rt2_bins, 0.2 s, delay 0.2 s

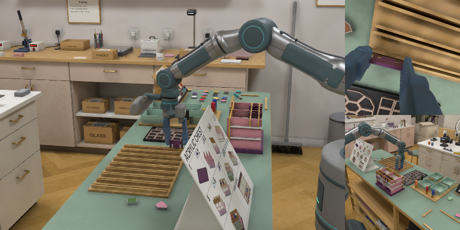R 725 -141 905, 0 1 -100, 99 12 0, 51. Base. Camera 203 1395 1522, 30 -91 -30, -95 -31 -1

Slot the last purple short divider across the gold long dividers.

0 111 120 160 128 128 128 138 128 128 128
